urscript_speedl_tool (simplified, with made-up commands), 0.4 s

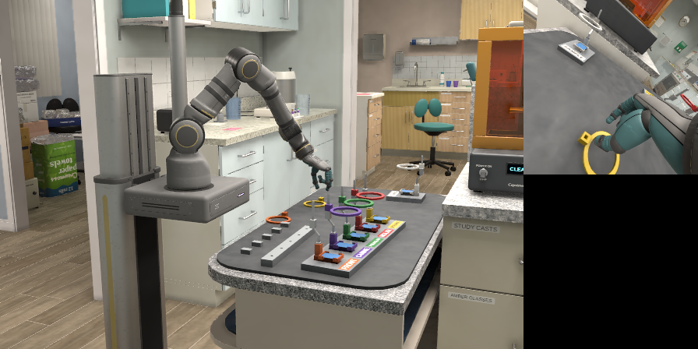R 196 416 1884, 7 99 12, 79 2 -61, 15, tips 13 20 105, 13 58 105, 5 36 62. Base. Camera 481, 0 19 98, 100 1 0

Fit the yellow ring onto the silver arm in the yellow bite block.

speedl(in_tool([0.014, -0.016, 0.018, -0.01, 0.01, -0.08]), a=5)
rq_move(207)
set_thumb([0.000, 0.000, 0.000])
set_index([0.000, 0.000, 0.000])
set_middle([0.000, 0.000, 0.000])
set_base([0.000, 0.000, 0.000])
